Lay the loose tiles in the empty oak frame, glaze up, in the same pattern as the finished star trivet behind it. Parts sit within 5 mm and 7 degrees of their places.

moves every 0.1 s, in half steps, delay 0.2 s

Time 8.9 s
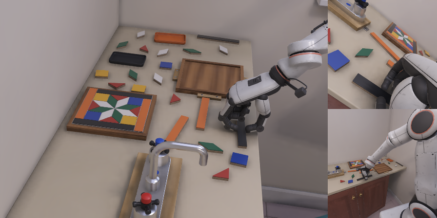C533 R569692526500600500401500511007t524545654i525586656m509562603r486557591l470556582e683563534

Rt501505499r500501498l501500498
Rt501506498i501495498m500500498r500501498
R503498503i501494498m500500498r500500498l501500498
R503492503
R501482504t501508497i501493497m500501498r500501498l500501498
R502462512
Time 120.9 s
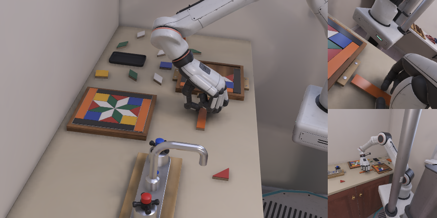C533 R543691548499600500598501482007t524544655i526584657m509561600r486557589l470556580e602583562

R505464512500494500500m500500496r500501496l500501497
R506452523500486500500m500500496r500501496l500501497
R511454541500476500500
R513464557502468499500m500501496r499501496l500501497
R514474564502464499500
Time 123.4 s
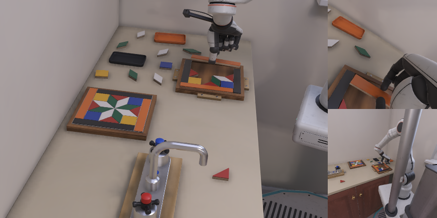C533 R558680620500600499526501597008t525545655i526584657m509564589r485561579l469560572e641562574

R508522522503486503500
R505514509
hold
R500500500502500499500
hold
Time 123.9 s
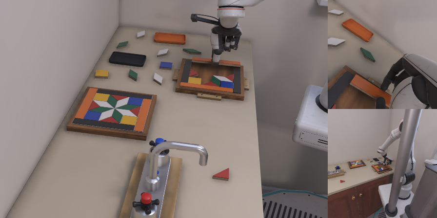C533 R559684625499600500514500599008t525545655i526584657m509564589r485561579l469560572e643561575

hold
R504500502500504500500
R504502502500506500500
R504502502
R503500500500502500500
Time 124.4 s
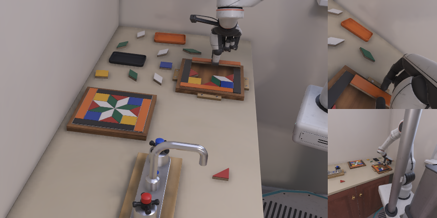C533 R559685626500600500517500599008t525545655i526584657m509564589r485561579l469560572e641561575

hold
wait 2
R501500502
R501508502
R501514502
R503512500
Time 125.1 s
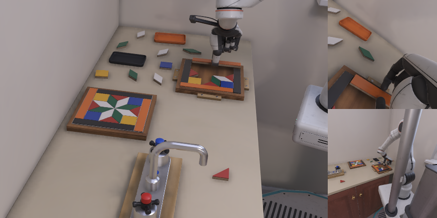C533 R559685626500600500518500598008t525545655i526584657m509564589r485561579l469560572e641562575

R504506502t502512495i502489494
R504502502500502500500t501504498i501496498
Rt500499500i500501500
Rt500498500
Rt500498500i499503500
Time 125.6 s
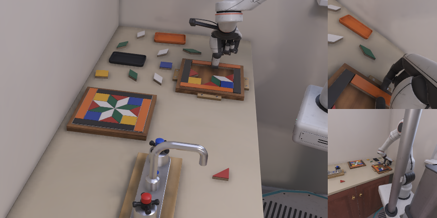C533 R560688626500600500518500598008t525544655i526584657m509564589r485561579l469560572e639562575

Rt500497500i500503500
Rt500494500i499508500m500499503r500499502l500499502
Rt500497500m500499508r500500505l500500504
Rt500499500m500499508r500498505l501498505
Ri499501500m500500509r500497509l502497508
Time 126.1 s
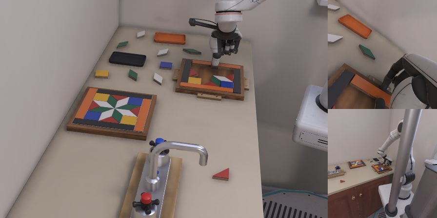C533 R560688626500600500518500598016t525540655i526590657m509564590r485560581l468559573e639562575

Rm499499508l501498505
Rm499499507r500501505l500500504
Rt500501500r500500503l500500502
Rm500500502r500500503
Rl501499501
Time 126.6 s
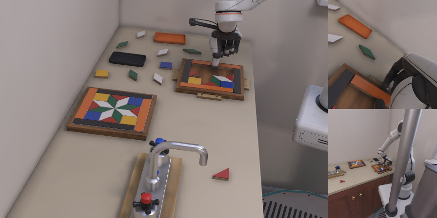C533 R560688626500600500518500598016t525540655i524593657m508562604r486558591l469557582e639562575

R503496500r500499502l501499501
R503488500m500500501l501499501
R501480502l501499501
R495466509500498500500
R487458522500494500500
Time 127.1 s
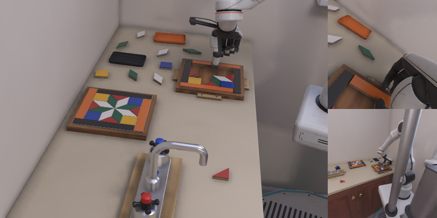C533 R560686626500600500518500598015t525541655i524593657m509562605r486557594l470555584e641562575

R475460545500490500500
R461468566500488500500
R455482577500486500500
R452496579501484502500
R455508580501484502500
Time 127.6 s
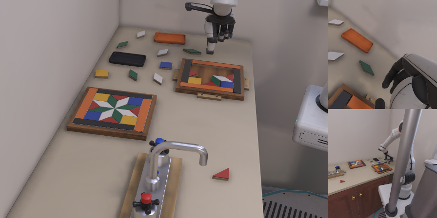C533 R550677641500600500508500600015t525541655i524593657m509562605r486557594l470555584e639562578

R456518576501484502500
R463532562503486503500
R473542546503490503500
R485542526
R495534509
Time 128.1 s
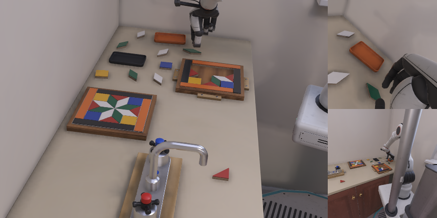C533 R540684658501600499495501600015t525541655i524593657m509562605r486557594l470555584e628567587

R502518499
hold
hold
hold
R500500500
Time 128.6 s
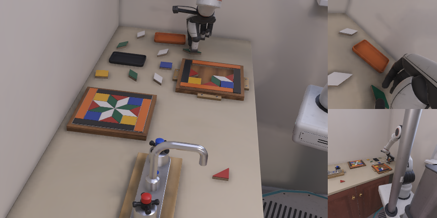C533 R540688659500600500495500600015t525541655i524593657m509562605r486557594l470555584e625569588

R500506500
R503514500
R503516500
hold
R502500499
hold
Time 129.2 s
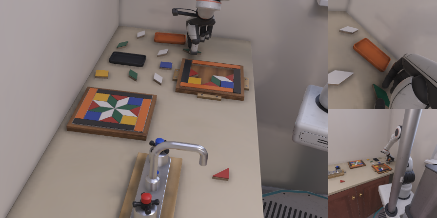C533 R540691659500600500495500600015t525541655i524593657m509562605r486557594l470555584e624570589

Rt500505500i501494500
hold
Ri501494500
Rt500499499i500498499
Rt500503498i500495497m500500498r500501497l500501498
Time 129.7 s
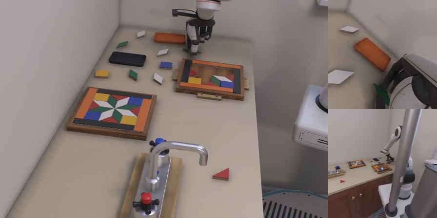C533 R540691659500600500495500600011t525543655i525589658m509562605r486557594l470555584e624570589

Rt501507496i501492495m500500495r500500496l501500496
R503494500t501509496i501492496r500500496l501501496
R503486500t501510496i502491496m500500495r500500496l501501496
R503472495500498503500m500500496r500500496l501501496
R503454485500496503500m500500496r500501496
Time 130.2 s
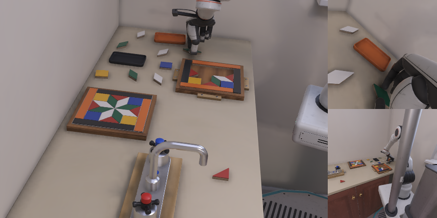C533 R540690659500600500495500600011t525542655i525588657m509562600r486557589l470556580e624569589

R504446461500488500500m500500496r500501496l500501497
R507450427499478498500m500500496r500501496l500501497
R510462406499474498500m500500496r500501496l500501497
R511476397500472500500m500500496r500501496l500501497
R509488396500468500500
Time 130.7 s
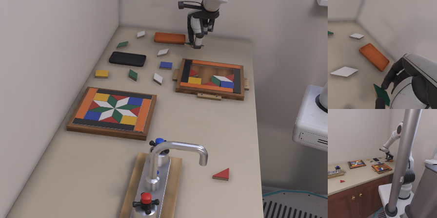C533 R541678644499600500481499598011t525542655i526588657m509562593r486558583l470558575e636563580

R510496393497468500500m500501497r499502498l500501498
R510502393497468500500
R510508393497468500500m500502498r499502499
R509514399496470498500
R509520411496474498500
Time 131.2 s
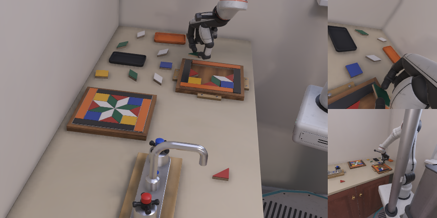C533 R543677616499600501454498589012t525542655i526588657m509563589r486560580l469559572e650560573

R507526434497482500500
R504530461497488500500
R502524483
R502512496
hold
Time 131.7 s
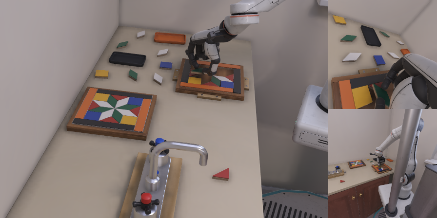C533 R544684600499600501441499580012t525542655i526588657m509564589r486560580l469559572e651560571

hold
hold
R501504502498502501500
R501508502498504501500
R501510502
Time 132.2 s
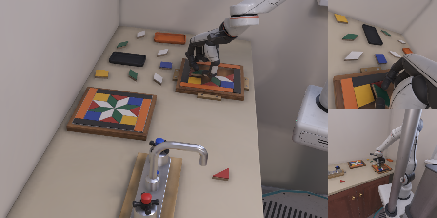C533 R544684600499600500441500581012t525542655i526588657m509564589r486560580l469559572e651560571

R500510500500502500500
R499508498
R497502500t501508497i501493498
Rt500503499i500498499
R498498501t500499500i500501500
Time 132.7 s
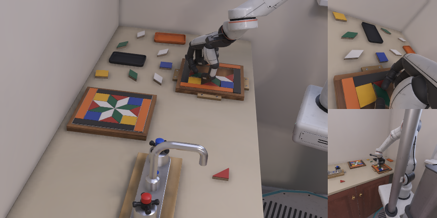C533 R543687600499600499443500582012t525543655i526588657m509564589r486560580l469559572e648560572

Rt500498500
Rt500497500i500502500
Ri500504500m500499505r500499502l501498503
Rt500499500i499503500m500498510r500499505l500498504
Rm500498512r501496507l501497509
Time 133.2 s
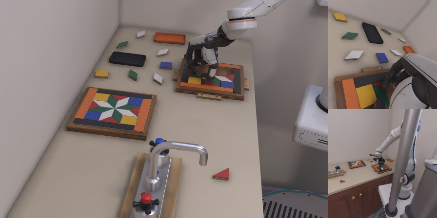C533 R543687600499600499443500582016t525540655i525590657m509564589r486560580l469559572e648560572

Rt500501500m500499510r500498508l500499506
Rm500500507r500500506l501499503
Rm500500503r500501505l501500502
Rm500500502r500500503l501500502
Rr500500503
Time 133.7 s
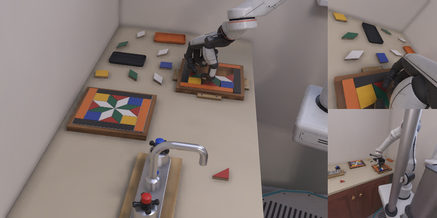C533 R543687600499600499443500582015t525541655i525592657m509562604r486558590l469556580e648560572

Rr500499502l500500503
R501490502
R501480504
R493466516
R481460534
R463464559500502500500
